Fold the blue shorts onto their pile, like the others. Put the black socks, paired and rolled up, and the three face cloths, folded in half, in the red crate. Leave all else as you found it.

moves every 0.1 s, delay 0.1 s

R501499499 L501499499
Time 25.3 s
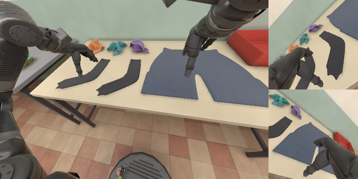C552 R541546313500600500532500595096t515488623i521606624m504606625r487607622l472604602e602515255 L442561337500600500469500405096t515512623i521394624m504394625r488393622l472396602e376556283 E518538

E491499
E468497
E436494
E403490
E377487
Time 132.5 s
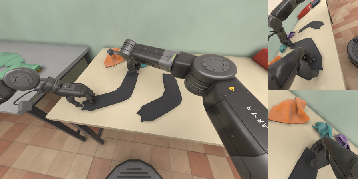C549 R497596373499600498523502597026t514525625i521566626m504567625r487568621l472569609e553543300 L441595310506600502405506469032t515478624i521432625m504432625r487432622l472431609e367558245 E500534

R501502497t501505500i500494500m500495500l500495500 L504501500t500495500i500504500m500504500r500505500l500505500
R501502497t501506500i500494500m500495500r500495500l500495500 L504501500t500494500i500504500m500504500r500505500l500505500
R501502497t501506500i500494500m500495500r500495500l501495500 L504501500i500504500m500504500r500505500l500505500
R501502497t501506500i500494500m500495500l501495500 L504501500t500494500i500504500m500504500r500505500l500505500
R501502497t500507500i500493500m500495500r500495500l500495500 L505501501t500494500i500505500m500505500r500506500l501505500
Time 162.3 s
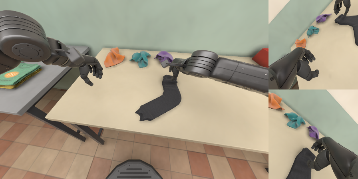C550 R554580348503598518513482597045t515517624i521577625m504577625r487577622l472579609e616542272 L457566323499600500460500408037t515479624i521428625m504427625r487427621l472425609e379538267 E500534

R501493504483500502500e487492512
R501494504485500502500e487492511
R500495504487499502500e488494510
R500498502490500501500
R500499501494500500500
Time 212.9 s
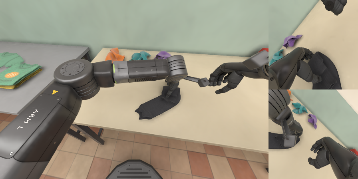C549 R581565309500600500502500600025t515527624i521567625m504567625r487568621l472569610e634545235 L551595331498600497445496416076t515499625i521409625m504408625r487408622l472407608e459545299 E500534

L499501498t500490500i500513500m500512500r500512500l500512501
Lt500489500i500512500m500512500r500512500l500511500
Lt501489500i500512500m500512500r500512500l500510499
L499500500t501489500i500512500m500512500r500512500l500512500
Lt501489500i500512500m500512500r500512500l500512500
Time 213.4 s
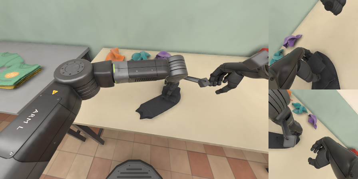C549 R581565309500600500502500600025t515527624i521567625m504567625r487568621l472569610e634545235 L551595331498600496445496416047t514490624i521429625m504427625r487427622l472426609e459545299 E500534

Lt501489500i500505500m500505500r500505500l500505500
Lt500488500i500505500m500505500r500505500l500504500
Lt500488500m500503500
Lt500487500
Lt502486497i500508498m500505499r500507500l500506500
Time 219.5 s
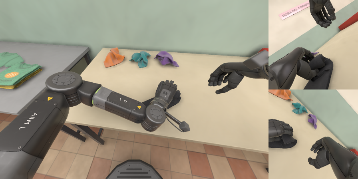C549 R581565309500600500502500600025t515527624i521567625m504567625r487568621l472569610e635545234 L546590323537573557461568438034t515477624i521429625m504429625r488429621l472427609e443557301 E500534

L498498498499501500500r500499500
L497498496499503501500
L496499494499504501500
L495499493499504501500
L494499492498504501500
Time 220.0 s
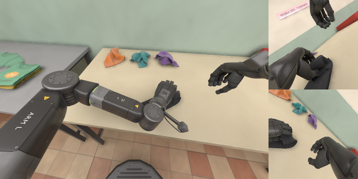C549 R581565309500600500502500600025t515527624i521567625m504567625r487568621l472569610e635545234 L545590321539575554457566439034t515478624i521429625m504429625r488428621l473426609e440556301 E500534

L494499492498504502500
L493499492498505502500
L493499491497505502500
L492499491497506502500e489491499
L492499491497506502500e488490499
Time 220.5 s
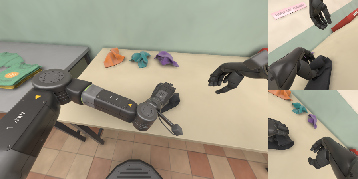C549 R581565309500600500502500600025t515527624i521567625m504567625r487568621l472569610e635545234 L542590316541579546448562441034t515478624i521429625m504429625r488428621l473426609e434553300 E500534

L491499491497506503500
L491499491497506503500
L490499490496507504500
L489500490496507504500
L489499491496507504500
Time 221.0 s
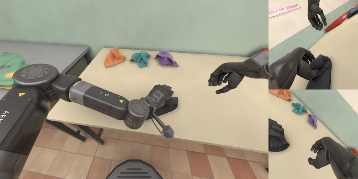C549 R581565309500600500502500600025t515527624i521567625m504567625r487568621l472569610e635545234 L537591311540584536438554444034t515478624i521429625m504429625r488428621l473426609e427548299 E500534

L490500491496507504500
L491499492496506504500
L492499493497506504500
L493497495497505504500
L494496496497504504500e496481497
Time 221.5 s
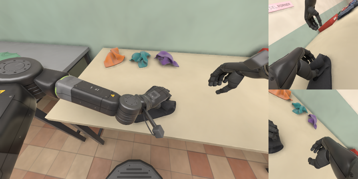C549 R581565309500600500502500600025t515527624i521567625m504567625r487568621l472569610e635545234 L533591308537588528429547447034t515478624i521429625m504429625r488428621l473426609e422542298 E500534

L496494497497503503500e498480497
L496492497497502503500
L497489497497502503500
L497489497498502503500
L498490498498502503500
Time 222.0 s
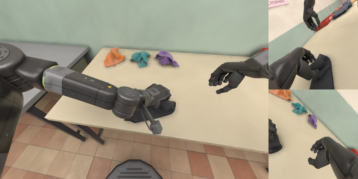C550 R581565309500600500502500600025t515527624i521567625m504567625r487568621l472569610e635545234 L532587307533592522424540449034t515478624i521429625m504429625r488428621l473426609e421531295 E500534

L498491500498502503500
L501488505496502507500
L504485510494503511500
L507482513493503512500
L507481513493503512500e528457483
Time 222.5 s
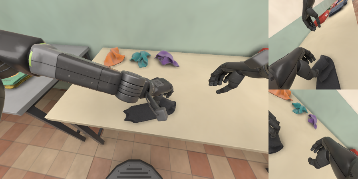C550 R581565309500600500502500600025t515527624i521567625m504567625r487568621l472569610e635545234 L533581310520597513417524450034t515478624i521429625m504429625r488428621l473426609e428513290 E500534

L507481513493502512500e524477491
L506483512493503511500e519495500
L504489506495503507500e511501502
hold
L499499498499500500500
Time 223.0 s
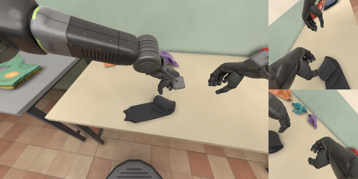C550 R581565309500600500502500600025t515527624i521567625m504567625r487568621l472569610e635545234 L535575314506600503413507452034t515478624i521429625m504429625r488428621l473426609e436507288 E500534

hold
hold
L500500497t500506500i500494500m500494500r500494500l500494500
L501502495500499501500t500511500i500489500m500489500r500489500l500492500
L501502494499499502500t500516500i500484500m500484500r500486501l500484500
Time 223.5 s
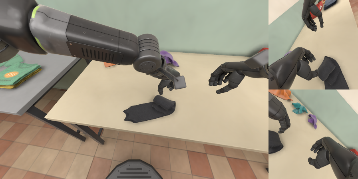C550 R581565309500600500502500600025t515527624i521567625m504567625r487568621l472569610e635545234 L536576313505600503413506451049t515485624i521422625m504421626r488421621l473420609e436507288 E500534

L501503493499499502500t500518500i500482500m500483500r500484500l500484498
L502503492499499502500t500517500i500484500m500484500r500483500l500485496
L502504492499499502500i500489500
L502505493499499502500
L501506493499499503500
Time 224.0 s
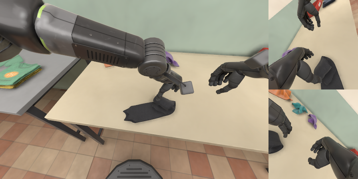C550 R581565309500600500502500600025t515527624i521567625m504567625r487568621l472569610e635545234 L537578310501600500414501449087t515504624i521402626m504403626r487402622l473404607e440506287 E500534

L501506494499499503500
L501506495498499503500
L500506497
L499507498499500501500
L499507499
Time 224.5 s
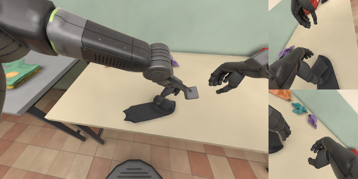C550 R581565309500600500502500600025t515527624i521567625m504567625r487568621l472569610e634545234 L537582308497600498415497448087t515504624i521402626m504403626r487402622l473404607e443507288 E500534

L499507499
L499506499e505498499
L499506499e505498499
L500505499e503501501
L499505499
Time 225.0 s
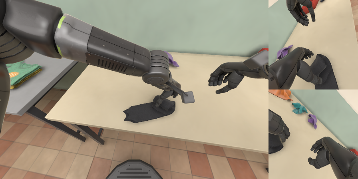C549 R581565309500600500502500600025t515527624i521567625m504567625r487568621l472569610e635545235 L537586309497600498414497448087t515504624i521402626m504403626r487402622l473404607e444508289 E500534

hold
hold
hold
L499500499
L499507499
L499515499
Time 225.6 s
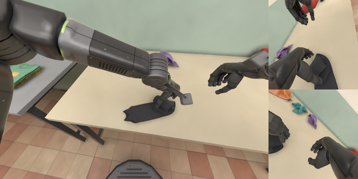C549 R581565309500600500502500600025t515527624i521567625m504567625r487568621l472569610e635545235 L537588309497600498415497448087t515504624i521402626m504403626r487402622l473404607e445509289 E500534

L500519499
L500518499
L499512498
L499505499
L499502499
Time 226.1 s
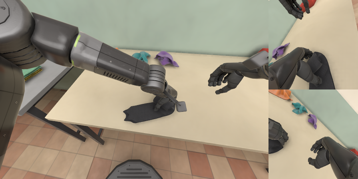C549 R581565309500600500502500600025t515527624i521567625m504567625r487568621l472569610e635545234 L537596309497600498414497448087t515504624i521402626m504403625r487402622l473404607e446512291 E500534

hold
Lm500499500
L499502499
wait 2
Lt501494500i500505500m500506500r500505500l499506502
L498501499t501488500i500511500m500511500r500511500l499511503
Lt501487500i500511500m500512500r500512500l500512502
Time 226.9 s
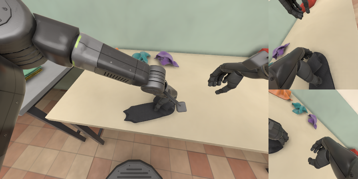C549 R581566309500600500502500600025t515527624i521567625m504567625r487568621l472569610e635545235 L537596309497600498414497448080t515502624i521407626m504406625r487406622l473412609e447512291 E500534

Lt500487500i500511499m500512500r500512500l500509500
L499500500t500487500i500511500m500512500r500512500
Lt500487500i500512500m500512500r500512500l499507499
Lt500488500i500512500m500512500r500512500l500510500
Lt501489500i500512500m500512500r500511500l500509500
